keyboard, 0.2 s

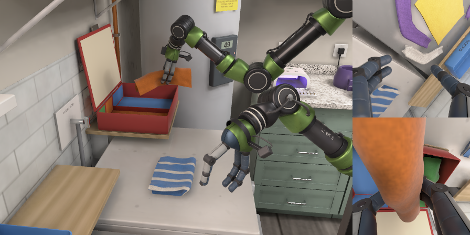R -42 406 1243, -24 96 -15, 20 -11 -97, 14, tips 0 -29 145, 12 0 147, -12 4 147. L 101 434 585, -40 88 -26, -74 -47 -47, 69, tips 0 43 145, 12 -42 147, -12 -43 147. Base. Camera 628, 0 42 91, 100 -1 0

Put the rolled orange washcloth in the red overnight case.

R> a18 f1 w15 e3 x14
